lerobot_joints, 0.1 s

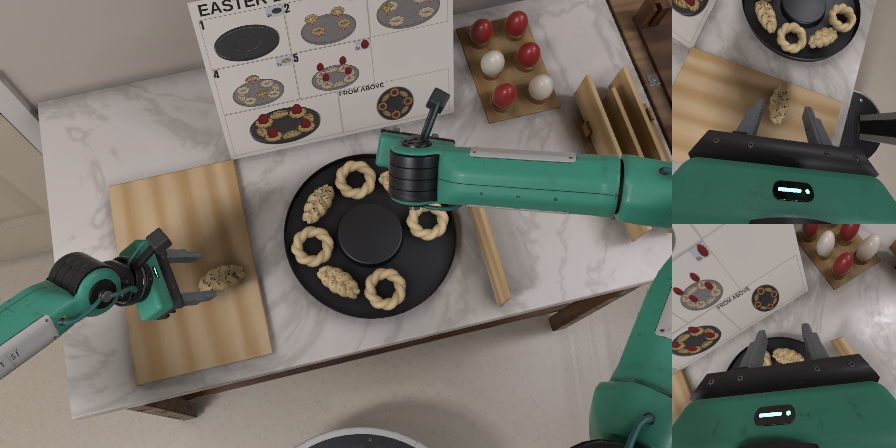R joints 67 59 -88 112 -148 80 98, 610 -374 143, 51 -35 -78, -58 -82 -1, 52. L joints 83 34 -112 97 -73 34 -44, 561 29 103, -2 -61 -79, -100 3 0, 57. Torso joints 719. Base. Camera 227 -62 1149, 29 -13 -95, -43 -90 -1
{"right_j1.pos": 66.6, "right_j2.pos": 59.2, "right_j3.pos": -87.7, "right_j4.pos": 112.3, "right_j5.pos": -147.6, "right_j6.pos": 80.2, "right_j7.pos": 97.9, "right_grip.pos": 47, "left_j1.pos": 82.6, "left_j2.pos": 33.7, "left_j3.pos": -111.6, "left_j4.pos": 97.0, "left_j5.pos": -72.7, "left_j6.pos": 33.6, "left_j7.pos": -44.0, "left_grip.pos": 52, "t1.pos": 718.5, "forward.pos": 0.0, "left.pos": 0.0, "turn_left.pos": 0.0}

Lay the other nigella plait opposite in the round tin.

{"right_j1.pos": 67.1, "right_j2.pos": 67.9, "right_j3.pos": -87.5, "right_j4.pos": 114.5, "right_j5.pos": -148.6, "right_j6.pos": 71.2, "right_j7.pos": 89.6, "right_grip.pos": 47, "left_j1.pos": 81.3, "left_j2.pos": 31.4, "left_j3.pos": -112.4, "left_j4.pos": 94.7, "left_j5.pos": -72.6, "left_j6.pos": 33.0, "left_j7.pos": -45.7, "left_grip.pos": 52, "t1.pos": 719.0, "forward.pos": 0.1, "left.pos": -0.1, "turn_left.pos": 0.0}
